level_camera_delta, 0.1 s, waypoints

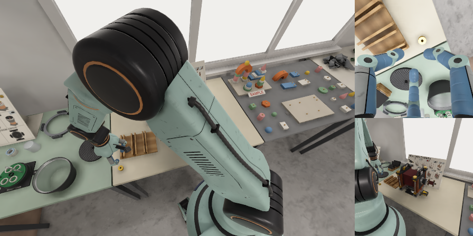R -269 623 230, 0 100 1, -70 1 -71, 38, tips 0 -27 147, 23 13 147, -23 14 146. Base. Camera 771, 0 83 56, 100 0 0

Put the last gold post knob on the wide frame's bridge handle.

R476574484500499501501i501500500m500500500 B500500500
